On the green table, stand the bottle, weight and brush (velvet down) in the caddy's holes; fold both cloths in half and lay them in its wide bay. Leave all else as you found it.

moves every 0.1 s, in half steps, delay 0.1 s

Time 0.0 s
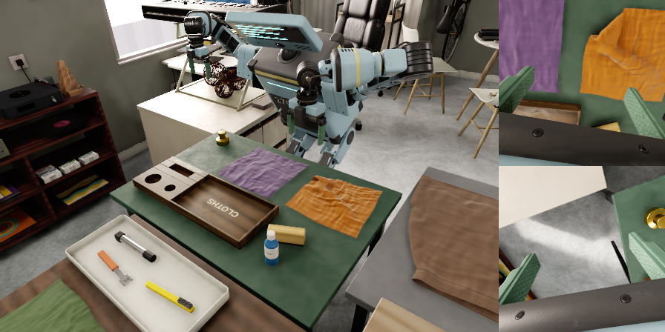C534 R440630634500600500570500428110e454591707 L543644498500600500570500429110e620583497

hold
B501501501
B502504503
B504509507
B505514510
B507518513
B509522516
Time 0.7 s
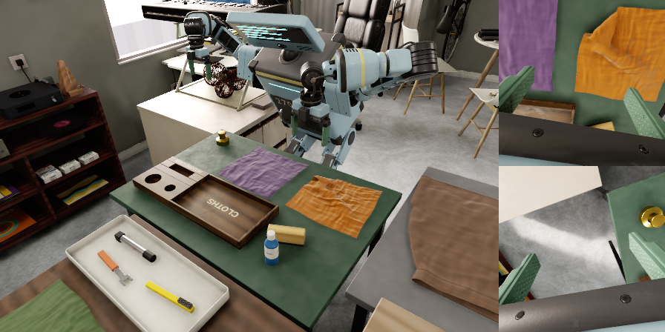C534 R441630627500600500571500430110e454591698 L548644493500600500572500430110e626583493

B511526519
B512529522
B512531523
B513534525
B514535526
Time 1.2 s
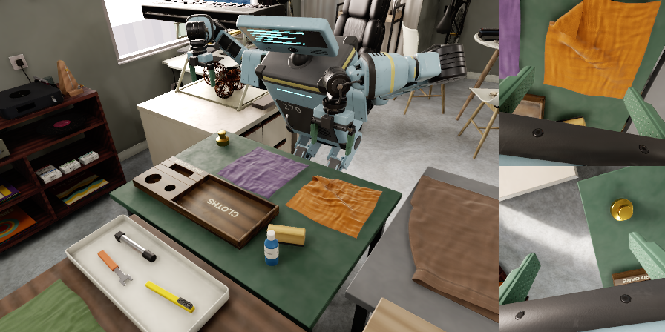C534 R448630601500600500577500436110e455591673 L565644477500600500577500436110e643583483

B515536527
B515537527
B515538528
B514537527
B514535527
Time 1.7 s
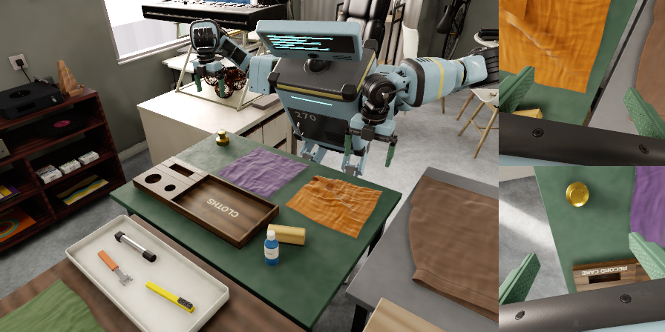C534 R459630569500600501583500444110e459591641 L589644458500600500583500445110e666583472

B513533525
B513532524
B512530522
B510526519
B509522516
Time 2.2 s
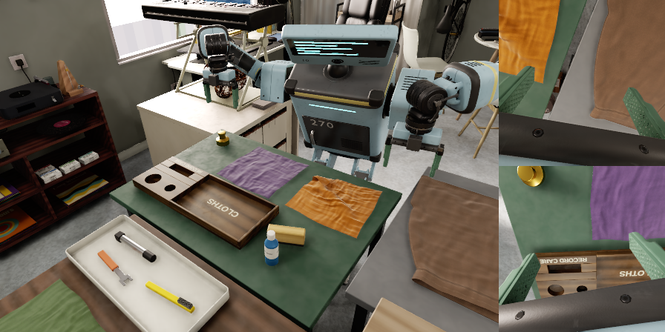C534 R473630542500600501588500452110e465591614 L612645443500600500588501453110e687583465

B508518514
B506514511
B504510508
B502506504
hold
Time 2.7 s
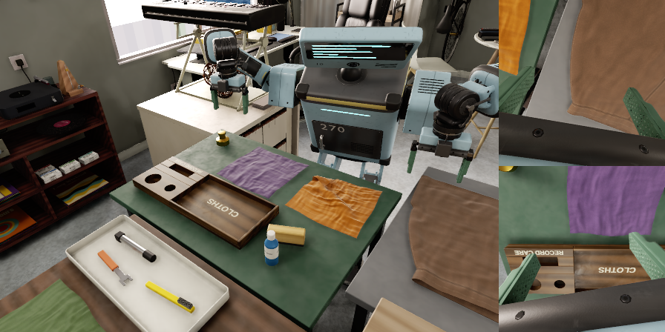C534 R479630529500600501590500456110e468591604 L623645437500600500590501457110e695583462

hold
hold
hold
hold
R492524502498502500460
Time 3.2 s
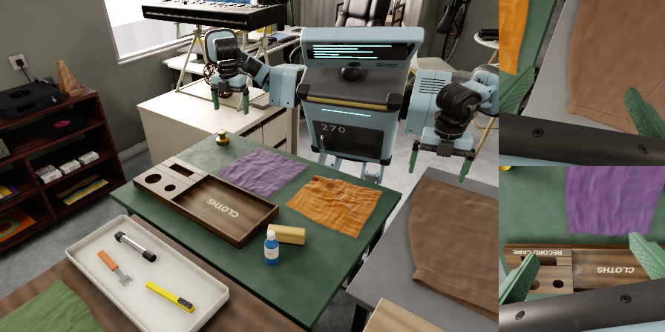C534 R479630530500600501590500456110e468591604 L623644437500600500590500457110e695583462

R481550505498502500460
R471574509498504500460
R468588510497506503471e465614507
R471592499495506503500e477596506
R478586487497504503500e494540508
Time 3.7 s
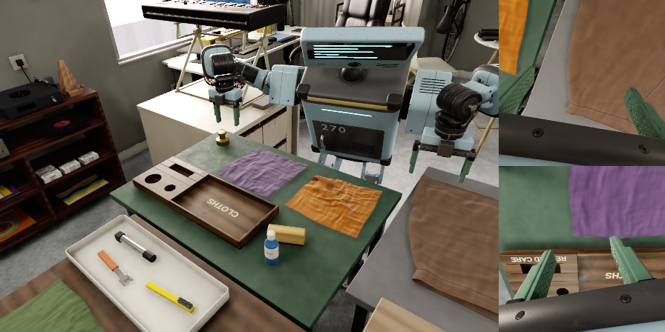C534 R473648531499600498588500453060e461613606 L623644437500600500590500457110e695583462

R488560478499504502500e483554482
R499528473499504502500e466612449
R506512467496504501500e469628427
R508508465e481592424
R511506462499502502500e486554437
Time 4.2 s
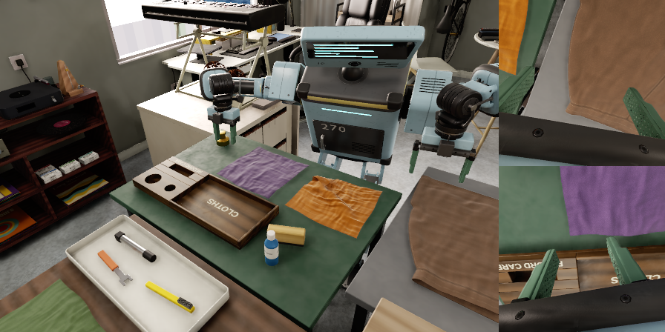C534 R472659524498600496587500450060e455637593 L623645437500600500590500457110e695583462

R514506459499504502500e490524445
R518504448498504500500e490512436
R521500435498504500500e491506422
R526500423498504500500e494502411
R531500412496504501500e500498401
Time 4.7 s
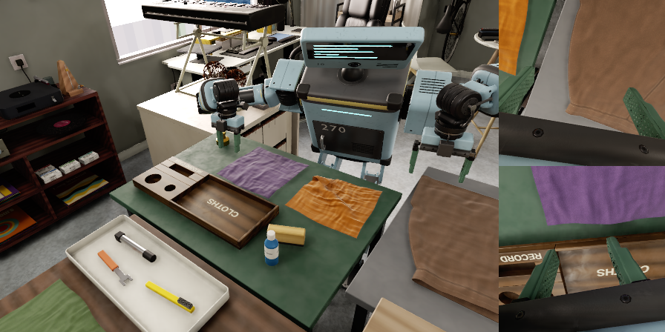C534 R477660509496600495585501447060e453641573 L623644437500600500590500457110e695583462

R535500400494504501500e505494398
R536500398496504501500e509480403
R536500398496504501500e512466410
R536500398494506501500e518460415
R538500398494506501500e524452416
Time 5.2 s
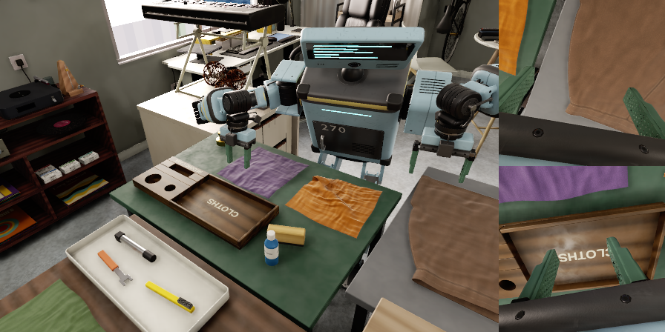C534 R487660481493599492583501444060e456634546 L623644437500600500590500457110e695583462

R538500398496504501500e528448423
R536500398496504501500e536454421
R536500396494506501500e543470419
R538502396494506501500
R538498396494504500500
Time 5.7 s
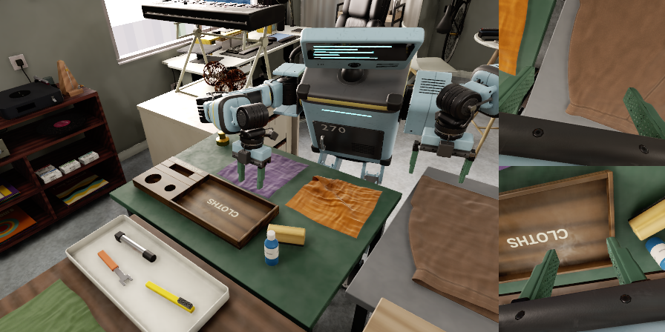C534 R496660453490599489579502439060e467624522 L623644437500600500590500457110e695583462

R536502398496504499500
R536502396496504501500
R536504396496504501500
R535504400494504501500
R532504414494504501500
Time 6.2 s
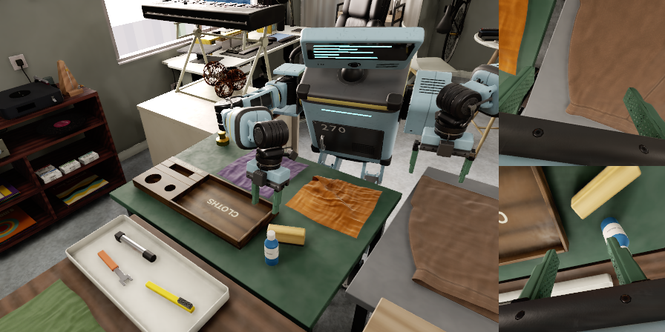C534 R506660425487598487577501436060e489621502 L623644437500600500590500457110e695583462

R525504434
R514502459498502499500
R506502482
hold
hold
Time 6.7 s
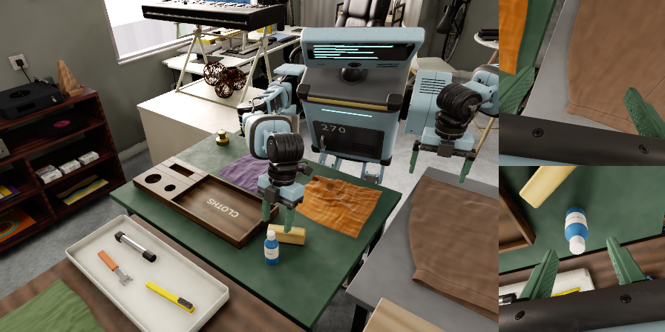C534 R511660413486598485575500434060e500620495 L623644437500600500590500457110e695583462

hold
R496520499500500502500
R492542500501500504500
R490558501501500504500
R489564499
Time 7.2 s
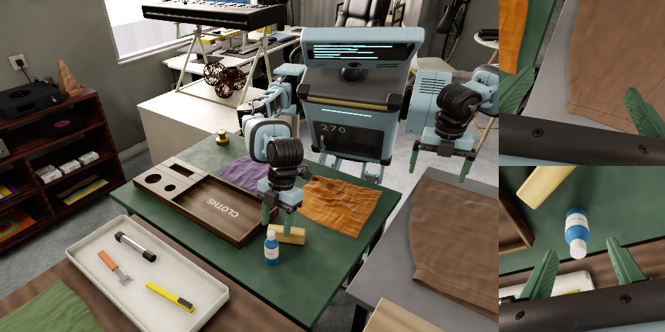C534 R510666413485598485575502434060e499624495 L623644437500600500590500457110e695583462

R488566495
R490562492
R494550493
R495536495
R497520497
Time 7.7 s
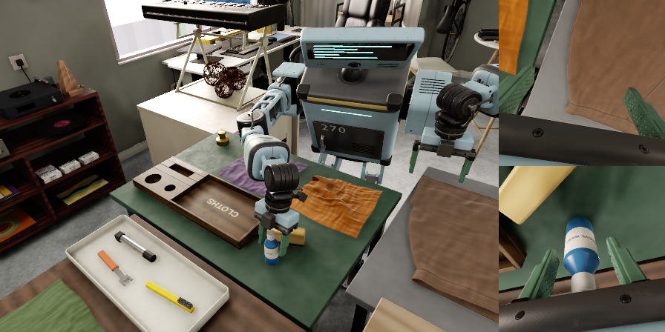C534 R507682411484598485575502434060e500632495 L623644437500600500590500457110e695583462

hold
hold
R500498500500500500460
R500498500500500500460
R500500500500500500460
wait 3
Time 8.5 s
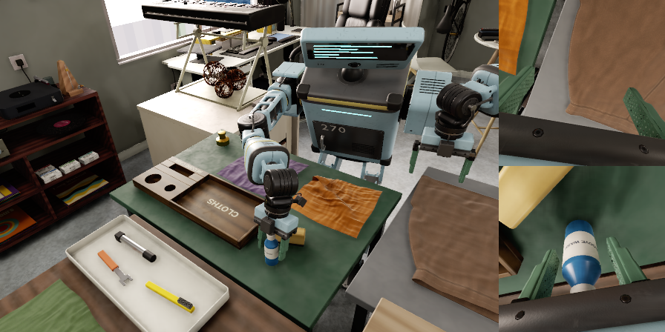C534 R507683411484598485575502434059e500632495 L623644437500600500590500457110e695583462

hold
R500500500500500500460
R500500500500500500490
R500500500500500500490
R500500500500500500490
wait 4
R499474502
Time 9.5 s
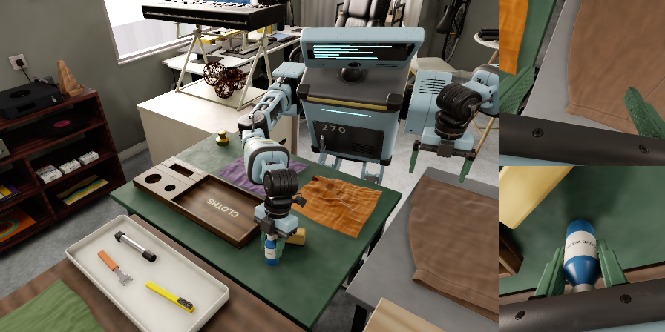C534 R507683411484598485575502434036e500632495 L623644437500600500590500457110e695583462

R494452508500502500500
R470446528500510500500
R445458551500518500500
R425472564500524500500
R421490571502526500500
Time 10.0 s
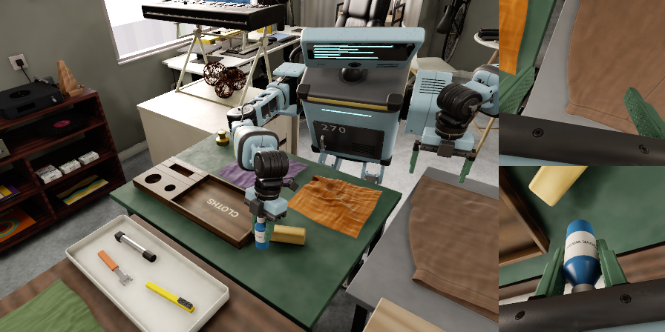C534 R496672421482597487567502426036e487627503 L623644437500600500590500457110e695583462

R422496575502526500500
R422496575500526500500
R422496573500528500500
R422496573502528500500
R422496573502526500500
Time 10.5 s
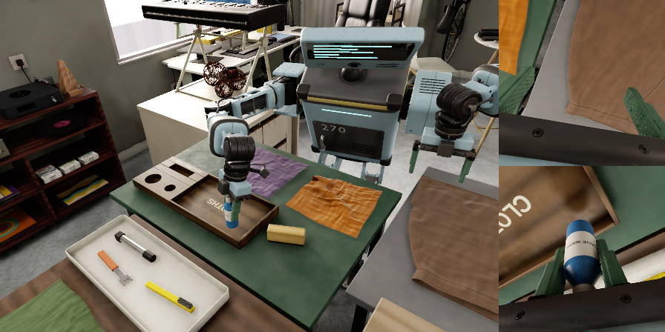C534 R474671441479597492545502411036e468628521 L623644437500600500590500457110e695583462

R422496573500526500500
R422496573500528500500
R422496573500528500500
R422496573500528500500
R422496573502526500500
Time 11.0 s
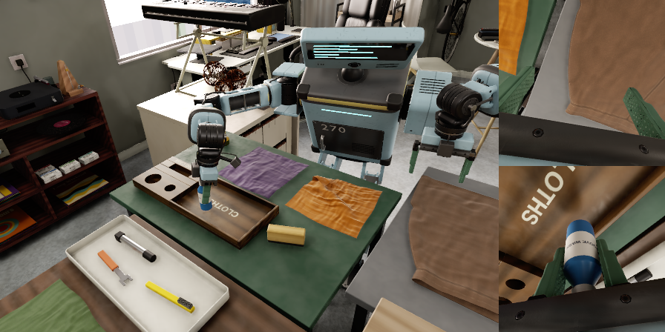C534 R453670462478598497521501402036e457628540 L623644437500600500590500457110e695583462

R422496573502526500500
R422496573500526502500
R422496573500528502500
R423496571500528500500
R425496570500526500500
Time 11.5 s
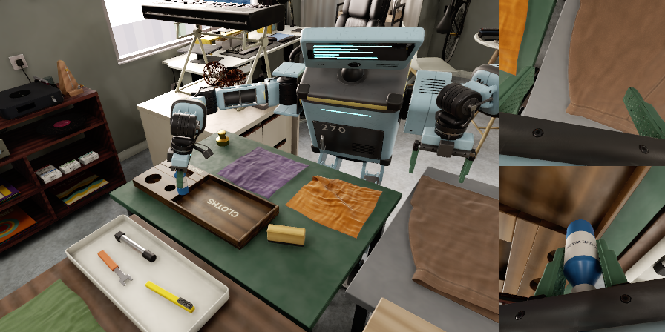C534 R431669482478598503495502400036e453628557 L623644437500600500590500457110e695583462

R432498565500522500500
R452506545500516500500
R471514526500510502500
R488512511
R497504503500502500500
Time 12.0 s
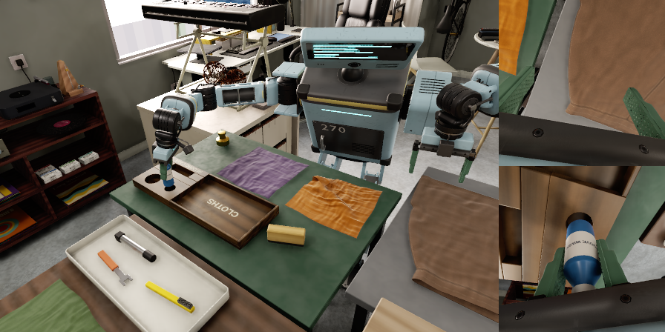C534 R420671494478597506482502402036e452629564 L623644437500600500590500457110e695583462

hold
hold
hold
R504504499
R506508499
R506510499
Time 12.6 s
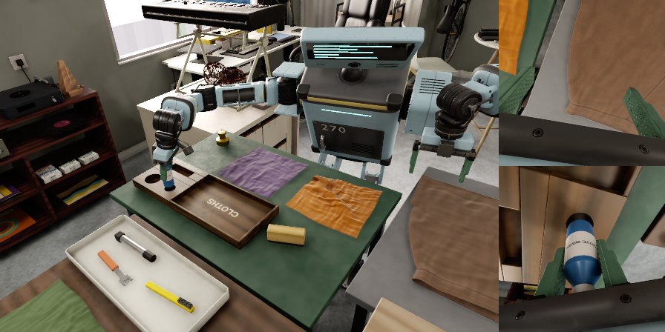C534 R420672493479597506481502402036e452629564 L623644437500600500590500457110e695583462

R503510497
R501510498
R502510500
R500510500
R500510500
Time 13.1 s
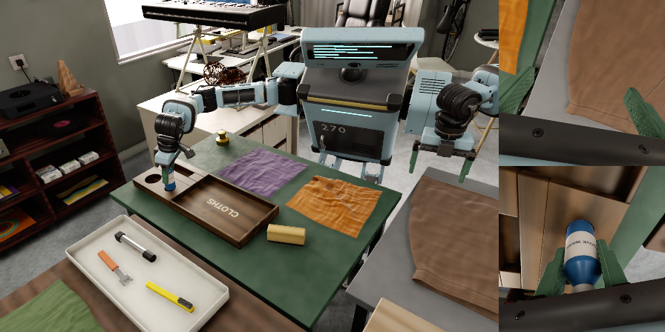C534 R421675493479597506481502402036e452630564 L623644437500600500590500457110e695583462

R500510500
R500500500
hold
hold
hold
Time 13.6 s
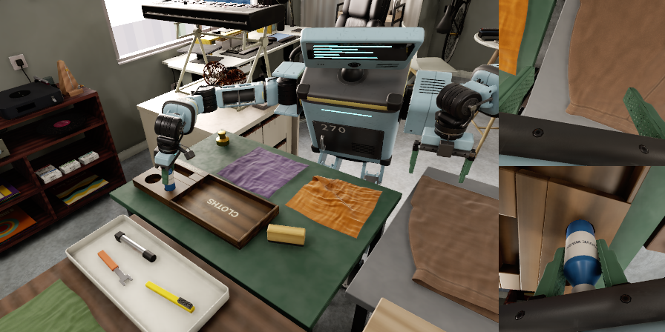C534 R421676493478597506481502402036e452631564 L623644437500600500590500457110e695583462

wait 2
R502496500
R502486500
R500476500
R500482500
hold
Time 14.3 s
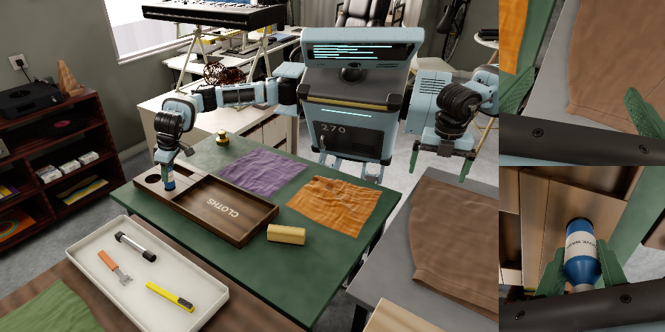C534 R421672493479598506481502402036e452629564 L623644437500600500590500457110e695583462

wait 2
R499504502
R499508502
R498510500
R500512500
R502512500
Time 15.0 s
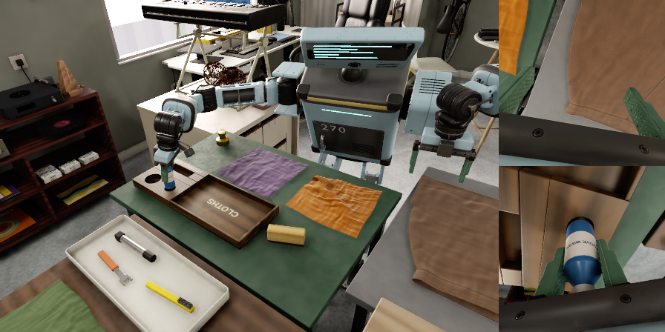C534 R420674493479598506481502402036e452630564 L623644437500600500590500457110e695583462

R500510500
R500510500
R500510500
R500510500
R500510500
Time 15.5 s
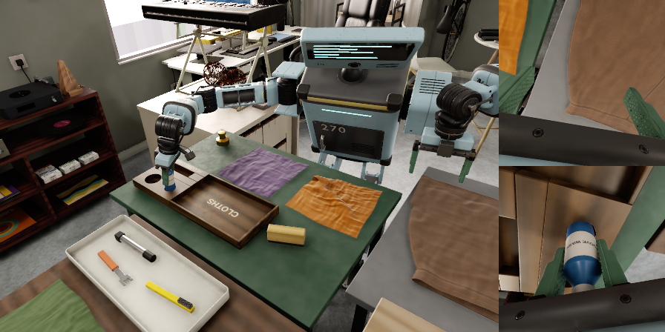C534 R421677493479597506481502402036e452631565 L623644437500600500590500457110e695583462

R500512500
R500510500
R500510500
R502510500
R502510500
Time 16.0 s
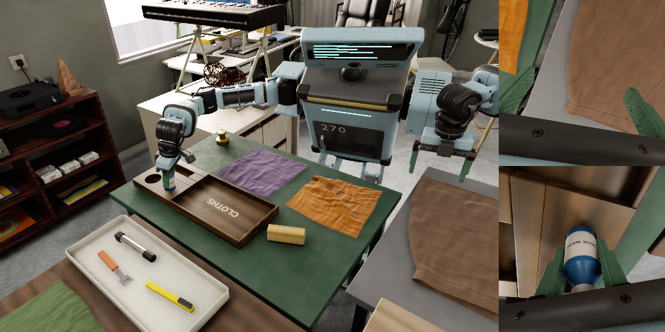C534 R420681493479597506481502402036e452632565 L623644437500600500590500457110e695583462

hold
R500500500
hold
hold
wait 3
R500500500500500500524
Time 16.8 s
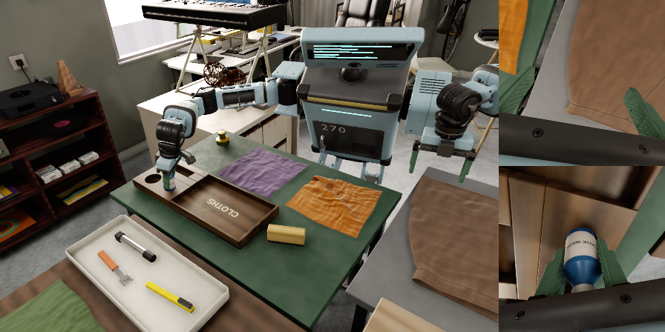C534 R421681493478597506481502402036e452632565 L623644437500600500590500457110e695583462

hold
hold
hold
R500498500
R502480500
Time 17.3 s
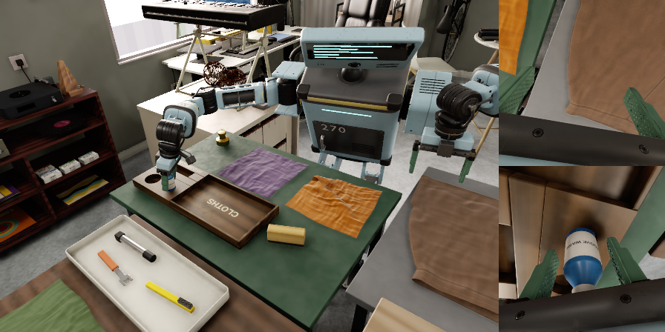C534 R421681493478597506481502402060e452632565 L623644437500600500590500457110e695583462

R506456500
R510430499
R513412501
R520418522500504498500
R529436550499508496500
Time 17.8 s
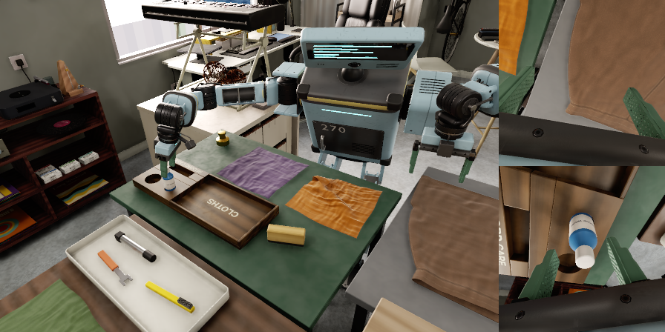C534 R424662495479598506480502402060e452627565 L623644437500600500590500457110e695583462

R536466576499512496500
R539494589499514494500
R540510593498514492500
R540516593496516493500
R540520595496516493500
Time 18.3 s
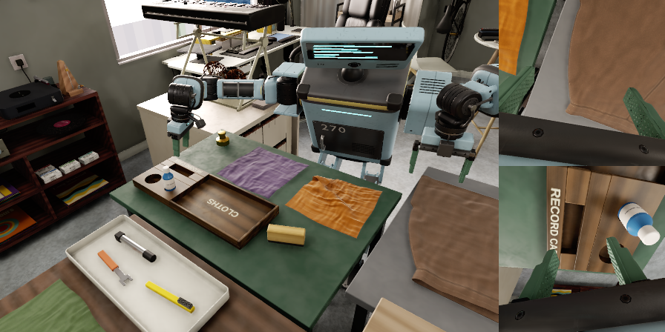C534 R434659518484599505468500405060e454627589 L623644437500600500590500457110e695583462

R540520595498514492500
R540520593498514492500
R540520593498516492500e542498593
R540520593498516492500
R539520591499516494500
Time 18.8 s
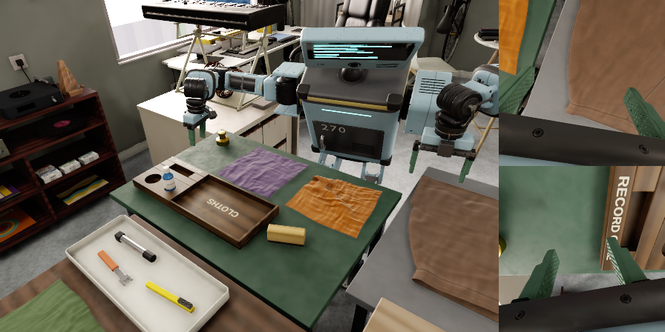C534 R446665544491600504454500411060e465626616 L623644437500600500590500457110e695583462

R539518591499514494500
R540518593498514492500e578502588
R540518593498514492500e584506580
R539518591499516494500e591508576
R537516588497514495500e595508565
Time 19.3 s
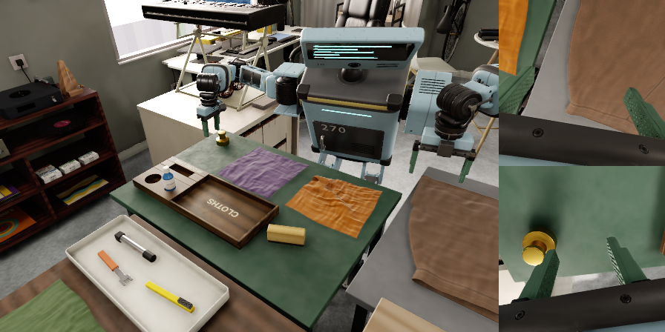C534 R457670570497600502442500418060e488627639 L623644437500600500590500457110e695583462

R535516580499512494500e590510554
R526514563499510494500
R517508543499508496500
R508504523
hold
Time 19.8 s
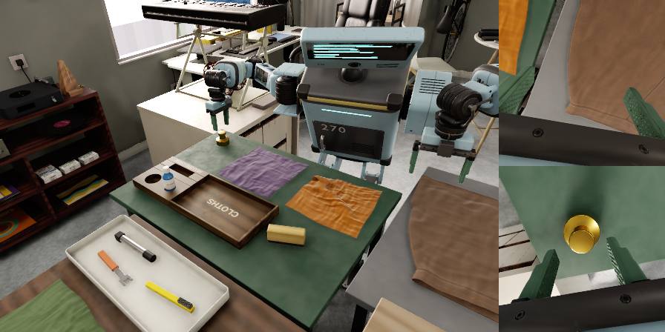C534 R463673585501600500436501423060e505628648 L623644437500600500590500457110e695583462

R500500500
hold
R500502500
R500514498
R498528499
R498540499
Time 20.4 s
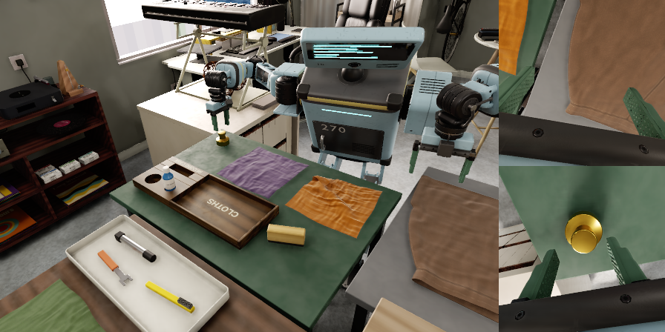C534 R463675584501600501436501423060e505628648 L623644437500600500590500457110e695583462

R498548499e500514500
R500540498
R500528498
R500516500
hold
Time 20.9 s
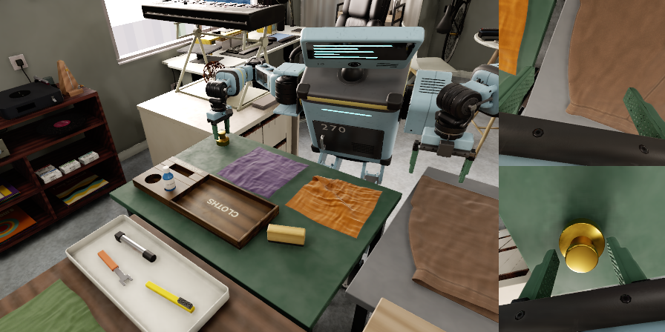C534 R463685584502600501436502423060e505630648 L623644437500600500590500457110e695583462

hold
R500498500500500500460
R500500500500500500460
R500500500500500500460
R500500500500500500463
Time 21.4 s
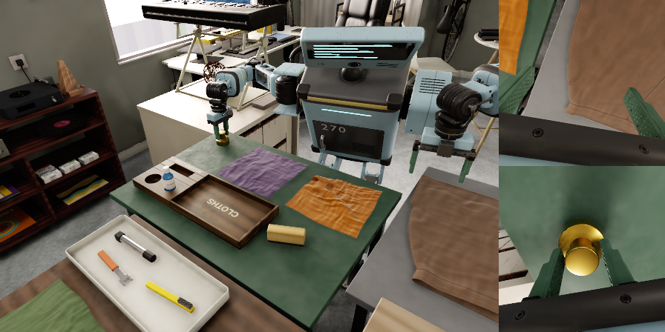C534 R463686584501600501436501423035e505630648 L623644437500600500590500457110e695583462

hold
hold
R500476498
R494452491
R473446468e451496479
R452450442e417494459
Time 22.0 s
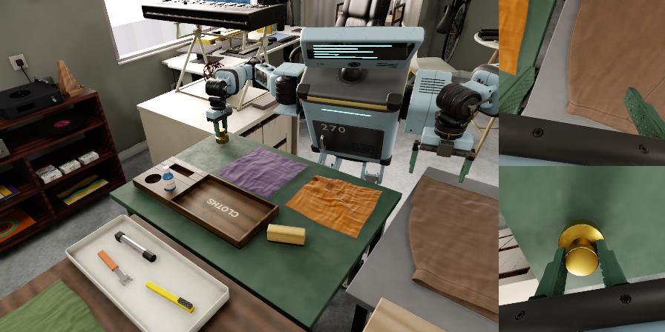C534 R462679583502600501436502424035e500629646 L623644437500600500590500457110e695583462

R439466423e401492444
R435486415e404496438
R433492416e410494428
R433492416e416498422
R433492416e427498422
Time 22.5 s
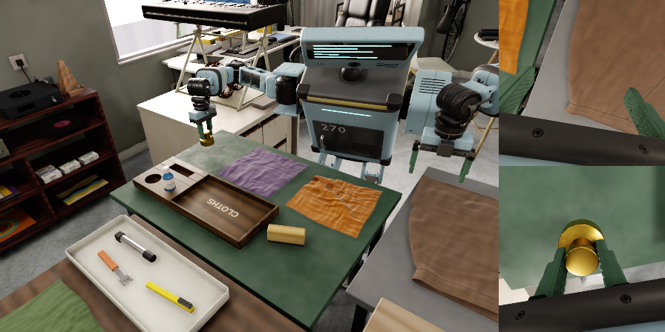C534 R444674561502600501436502423035e475627628 L623644437500600500590500457110e695583462

R431492414e434498420
R431494416e439502414
R431492416
R431492416
R431492414
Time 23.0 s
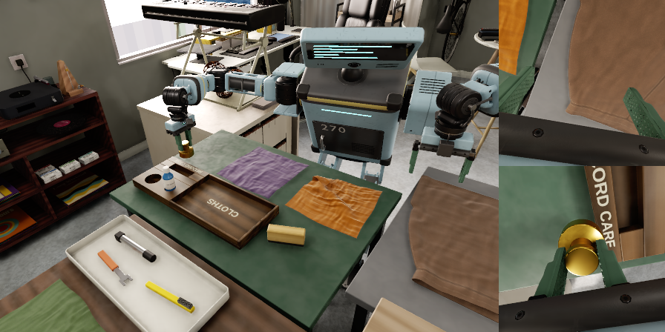C534 R426673538501600502436502424035e458627603 L623644437500600500590500457110e695583462

R431492416
R431492416
R434492420
R438494425e490490393
R456504447
